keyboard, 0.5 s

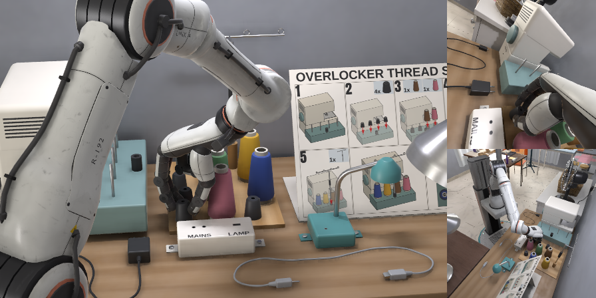R -84 704 1257, -7 100 4, -87 -8 49, 19, tips 21 46 176, 33 87 178, 9 86 178, -14 57 91, -30 56 82. Base. Camera 746, -1 43 90, 100 1 0

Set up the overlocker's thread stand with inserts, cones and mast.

> a48 r80 w23 e13 x16 thumb 1 6 -2 index 0 -3 -1 middle 0 -4 -1 ring 0 1 -7 little 0 2 -5
